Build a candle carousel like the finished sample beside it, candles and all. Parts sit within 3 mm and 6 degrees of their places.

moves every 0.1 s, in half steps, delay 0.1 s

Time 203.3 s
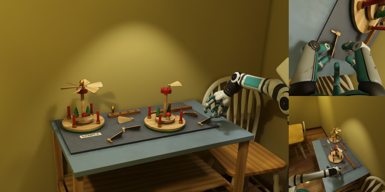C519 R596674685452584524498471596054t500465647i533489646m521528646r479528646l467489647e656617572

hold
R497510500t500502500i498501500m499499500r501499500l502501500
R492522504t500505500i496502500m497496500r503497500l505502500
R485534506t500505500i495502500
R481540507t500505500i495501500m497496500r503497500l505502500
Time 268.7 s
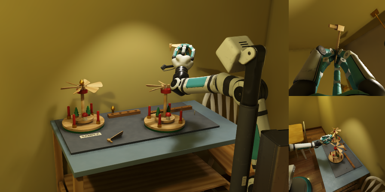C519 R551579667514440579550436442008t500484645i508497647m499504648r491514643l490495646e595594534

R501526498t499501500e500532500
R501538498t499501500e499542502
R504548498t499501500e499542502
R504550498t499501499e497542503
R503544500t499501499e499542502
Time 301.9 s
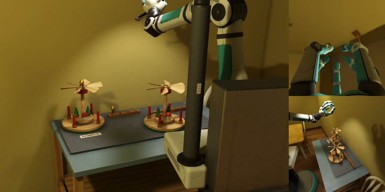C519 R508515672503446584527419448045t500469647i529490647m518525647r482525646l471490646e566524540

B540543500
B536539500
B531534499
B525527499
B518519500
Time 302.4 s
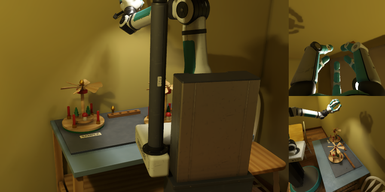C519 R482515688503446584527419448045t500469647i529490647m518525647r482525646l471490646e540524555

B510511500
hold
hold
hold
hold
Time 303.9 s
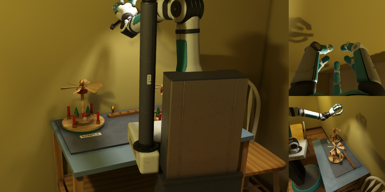C519 R473532695483466592522407469045t500469647i529490647m518525647r482525646l471490646e537524556

R482612532454476480500
R482612534453480482500
R483612536452484483500
R485610534452488483500
R487610531450490482500
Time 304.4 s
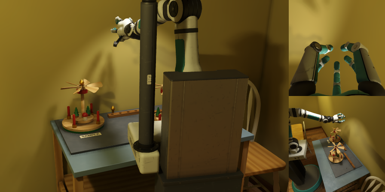C519 R467565704464511592507401515045t500469647i529490647m518525647r482525646l471490646e536524560

R485612527450490485500
R488614521450490485500
R487616515452488483500
R486616507453488485500
R486616501453488485500
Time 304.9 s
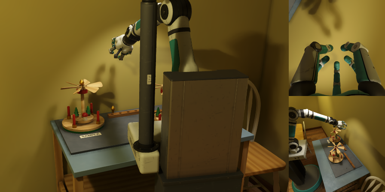C519 R463598710460556573489418556045t500469647i529490647m518525647r482525646l471490646e529528575

R488616498454488483500
R490618497454490483500
R491618498454492480500
R494618501455492476500
R492614506458492476500
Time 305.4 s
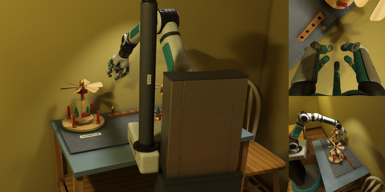C519 R460631710468587538471453583045t500469647i529490647m518525647r482525646l471490646e520540596

R491608511462494477500
R489594514469494477500
R488582518475496477500
R486574520480498481500
R488568518486500483500
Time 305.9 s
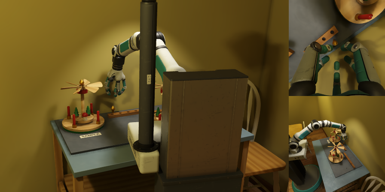C519 R457659713487599508460488591045t500469647i529490647m518525647r482525646l471490646e509566617

R489558517490500484500
R490542512493500486500
R495528506498500490500
R499512502501502496500
R501502498
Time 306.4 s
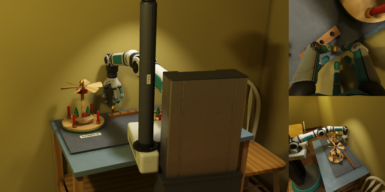C519 R454672716500600500460500592045t500469647i529490647m518525647r482525646l471490646e502594626

R503498497500500500500
hold
hold
hold
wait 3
R504496495
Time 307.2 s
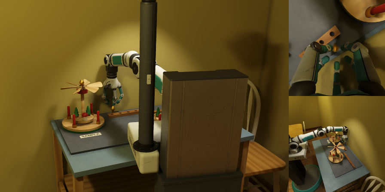C519 R454672716500600500460500592045t500469647i529490647m518525647r482525646l471490646e501596626

hold
R503496497
hold
Rt500502500i499500500m499498500l501500500
R504506495t500505500i496502500m497495500r502497500l504501500
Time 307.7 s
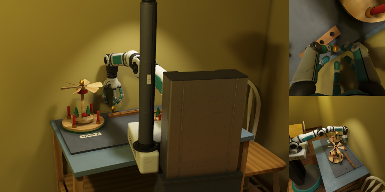C519 R454672716500600500460500592045t500469647i529490647m518525647r482525646l471490646e501595626

R506518492t500506500i495502500r503497500l504502500
R509532492t500505500i495502500m496495500r503496500l504502500
R508542494t500506500i495501500m496495500r503496500l505502500
R507536495t500505500i495501500m496495500r503496500l505501500
R505524497t500505500i495502500m496495499r503496500l505501500
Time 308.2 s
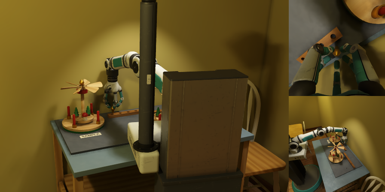C519 R455678715500600500460500592033t500476647i524492647m514519647r485521646l475492647e501595626

R503510497t500506500i495502500m496495499r503496500l505501500
Rt500506500i495502500m496495500r503496500l505502500
Rt500501500i495502500m500499500r503496500l505502500
Ri494502500r500500499l500500499
Ri494502499r500500499l500500499
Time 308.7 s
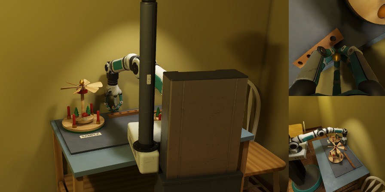C519 R455682715500600500460500592022t500482648i517495647m511515648r488517647l480493648e501596626

Rt500509496i492503495m493491495r505492496l510503495
R504488498t500516492i484505489m487483489r512483490l520507490
R504474498t500516492i483505488m486482488r513481488l522507488
R503466497
R503468497l521507488
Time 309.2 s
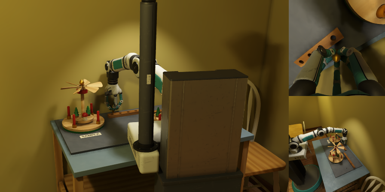C519 R456680715500600500460500592019t500484647i514496646m510513647r489516647l481494647e502595626

R501478498m487484488
hold
R503496497
hold
hold
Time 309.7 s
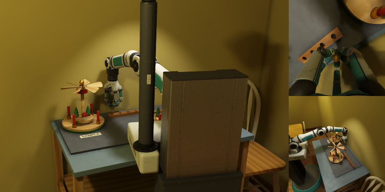C519 R455676715500600500460500592019t500484647i514496646m510513647r489516647l481494647e502593626

hold
R513484490
R527466480498502499500
R545442465496502499500t500516492i482504489m485484487r513481487l522509487
R559430450494504498500t500515492i483504490m486485488r512482488l521508488
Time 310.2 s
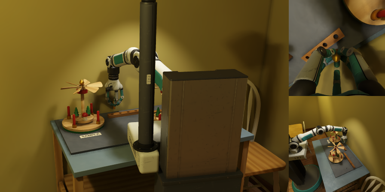C519 R458672713500600500461500592019t500484647i514496646m510513647r489516647l481494647e503586624

R571420442495506496500t500516491i481504488m484483486r514480486l523509486
R579418436494506495500t500518489i479505486m483481484r515478484l526510483
R584416437493506496500t499520488i476506484m482479482r516476482l528510481
R588416443494508498500
R589416452497510497500
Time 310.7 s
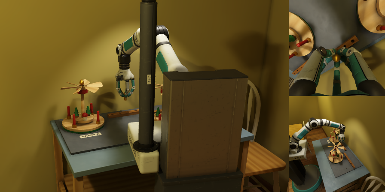C519 R477652698503600495465506594018t500484647i514496646m509513647r489516647l482494647e514556612

R591412459498512496500t499519488
R593412460500512497500
R594414461501512498500
R600422458504514498500
R604434456504514498500
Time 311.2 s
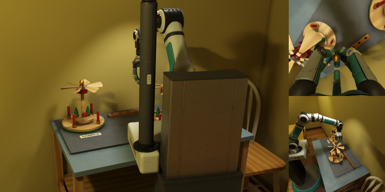C519 R501630686503600495475506597018t500484647i514496646m509513647r489516647l482494647e527538596

R606460460507516498500
R604490472508516499500
R584510486508514499500t499518489i479504485m482481483l526511482
R555518499506510499500t499514492i484502490m485486488r512481487l521509487
R529514503t499514493
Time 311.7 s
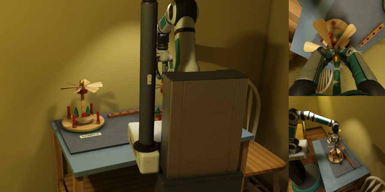C519 R527622678503600501489499599018t500484647i514496646m509513647r489516647l481494647e537529580

R512506502501502498500t499514492
Rt499514492
Rt499514492
hold
hold
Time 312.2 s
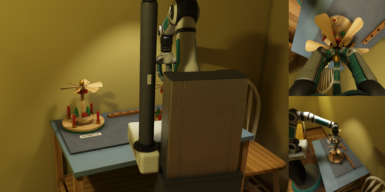C519 R530624678504600502491498600019t500484647i514496646m509513647r488516647l481494647e538529581

Rt499514492i485502491m485486489l522509486
hold
R501498498
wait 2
R501500498
R498504499
R497508497
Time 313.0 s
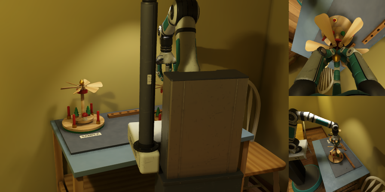C519 R530624678504600502491498600019t500484647i514496646m509513647r489516647l481494647e538529581

R500510497
R501510498
R501510498
R501510498t499514492r513480486l522510485
R501508498
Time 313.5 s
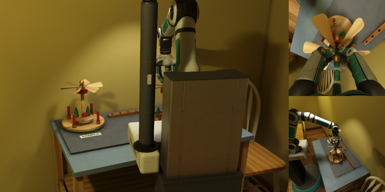C519 R530627678504600502491498600019t500484647i514496646m509513647r488516647l481494647e538530582

R501508498t499514492
R500508497t499514492
Rt499514493i486502492
R501500498t499515492i484502491m484485488r514479485l524510485
Rt499517491i482503489m483483486r515477483l526511483
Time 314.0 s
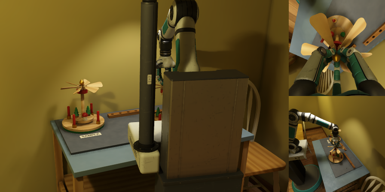C519 R530630678504600502491498600019t500484647i514496646m509513647r489516647l481494647e538530582

Rt499518489i479504487m481481483r516475481l528511480
Rt499518489
Rt499518489l527511482
Rt499518489i480504487r516476482l526511482
Rt498518489
Rt499517490i481504488m483482485r515477483l525511483
Rt499508496i490502495m491491494r508488493l513505493
R501498498t500499500i499500500m500499500r500499500l501500500
Ri501500500m500501500r500501500l499500500
R501498498m500501500r500501500
Rt500500499i501500499m500501499r500500499l500500499
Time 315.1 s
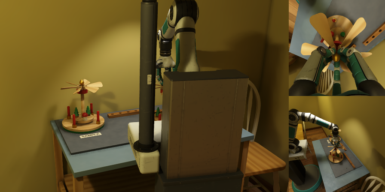C519 R530629678504600502491498600022t500482647i515496647m510514648r488517647l480493648e538530582

Rt500499499i501499499m500501499r500500499l499500499
Rt500494499i506498499m503504499r497503499l496499499
Rt500490499i508497500m506508499r495507499l492498499
R501492498t500493500m505506500r495506500l494498500
R501486498i505498501r498503500l497499500
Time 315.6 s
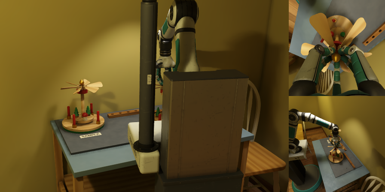C519 R529630678504600502491498600030t500477646i520494645m513518647r485520646l476493646e538530582

R497468497500498500500r501499501l501500501
R493446496r502497500l502500500
R478426495500496500500
R462416492500492500500
R458426491500490500500
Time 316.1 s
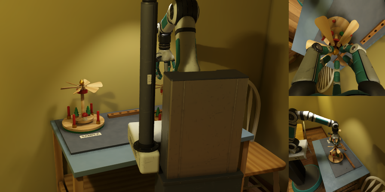C519 R527619678504600502490498599037t500473646i524492646m516522647r484522647l474492647e537529579

R468446492
R484470494500496500500
R497488497
R501496498
hold
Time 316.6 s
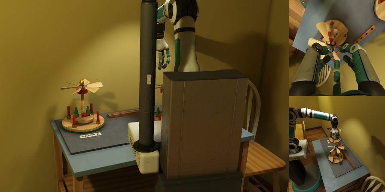C519 R520606677505600503484498599037t500473646i524492646m516522647r485521647l475492646e536528576

hold
R496510499499498502500t500502500i499500500m499498500r501498500l501501500
R486524504t500505500i495501500m496495500r503496500l505502500
R474542507499494504500t500508500i492502500m494492500r505493500l508503500
R464556509498492506500t500510500i490503500m493491500r506492500l510503500
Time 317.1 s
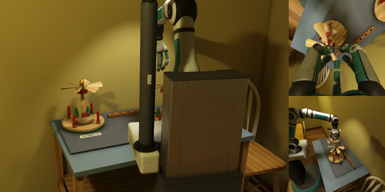C519 R517610678504600502483499598031t500476647i522493646m514519647r486519647l477493647e536528578

R458564510498492506500t500505500i496502500m496495500r503496500l505501500
R461562509499492504500t500505500i495502500m497496499r503496500l505502500
R471548504500494503500t500502499i496501498m497496498r503497498l504501498
R482530503499496502500t500507497i490503495m494491494r506491495l510503495
R492514501t500501500i499500500m500499500r501499500l502501500
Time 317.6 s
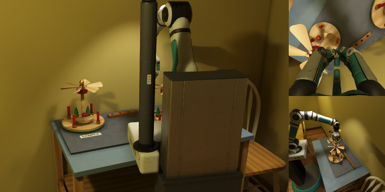C519 R507625680500600500476500597012t500485646i514496646m508511646r492512646l486495646e532532585

Rt500503499i496501498m498497498r502496498l504501498
Rt500498501i503500502m502503502r499502502l497499502
Rt500499501i501500501m501502501l499500501
Rt500499501
hold
hold
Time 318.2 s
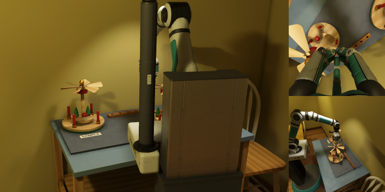C519 R506627680500600500476500597012t500486647i513496646m508511646r492511647l487496646e531532587

R504506498
R504518498
R503534497
R503542497
R504536495
R506524492
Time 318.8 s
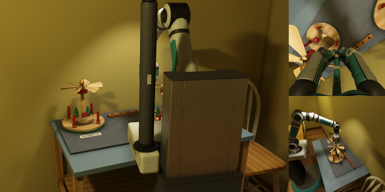C519 R506633680500600500476500597012t500486647i513496646m508511646r492511647l487496646e531533589

R505510491
hold
R504498495
hold
hold
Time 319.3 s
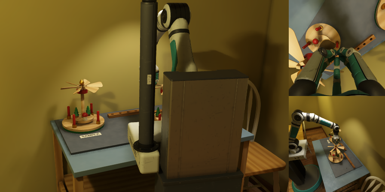C519 R507637679500600500476500597012t500486647i513496646m508511646r492511647l487496646e531533589

hold
hold
R501498498
hold
R501498496
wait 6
R503500497
R502500494
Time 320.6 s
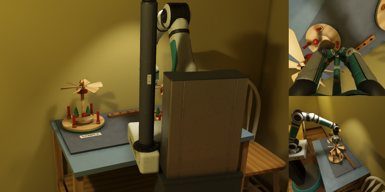C519 R507637679500600500476500597012t500486647i513496646m508511646r492511647l487496646e531533588

hold
R504498495
hold
hold
R501498498
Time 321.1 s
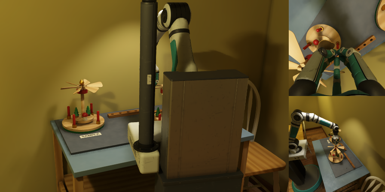C519 R507637678500600500476500597012t500486647i513496646m508511646r492511647l487496646e531533588

hold
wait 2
R502494501
R502488504
R501470506
R497450503502498501500
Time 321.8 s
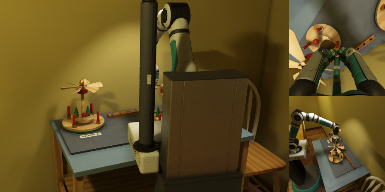C519 R507635679500600500476500597012t500486647i513496646m508511646r492511647l487496646e531533588

R481436495502494501500
R462432487500492500500
R456446484500492500500
R462464487500492500500
R481482492
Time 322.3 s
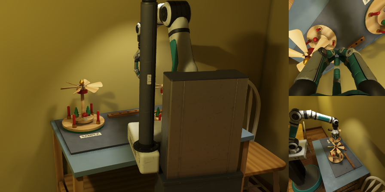C519 R498621677500600501470499595012t500486647i513496646m508511646r492511647l487496646e530531583

R495494496499498502500
hold
hold
hold
R503494497t500498500i502499500m501502500r499502500l498499500
R504488498t500495500i505498500m503504500r497504500l495498500
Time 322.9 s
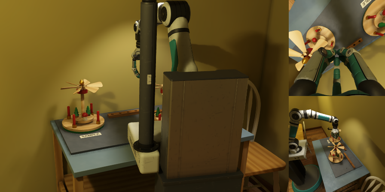C519 R497619676499600500468500595012t500486647i513496646m508511646r492511647l487496646e530531583

R503482500t500492500i508497500m505507500r495507500l492497500
R503476500t500490500i511497500m507509500r493509500l490497500
R501474498t500489500i512497501m507510501r493510500l488496501
R503474497t500488500i512496501m508510501r493510500l488496501
R503480497t500488500i512496500m507510500r493510500l488496500
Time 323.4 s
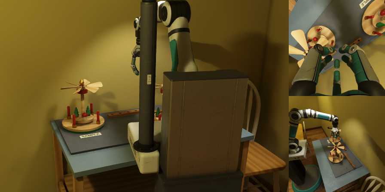C519 R497615676499600500468500595033t500475647i523493646m514520646r486520646l477492646e530530582

R503486500t500488500i512496500m507510500r493510500l488496500
Rt500490500i510497500m506509500r493509500l490497500
hold
R503498497
Rm501501500r499501500
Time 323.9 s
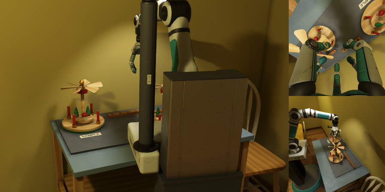C519 R497612676499600500468500595066t500459647i539488647m524533647r476533647l462487647e530530582

hold
hold
hold
hold
hold
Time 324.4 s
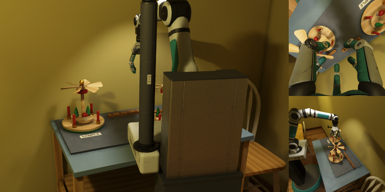C519 R497612676499600500468500595068t500458647i540487647m524534647r475534647l460487647e530530581

hold
hold
hold
hold
hold
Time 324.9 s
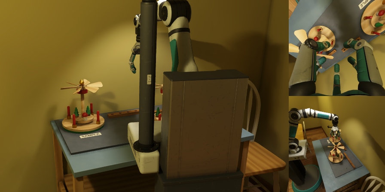C519 R497612676499600500468500595068t500458647i540487647m524534647r475534647l460487647e530530581

done
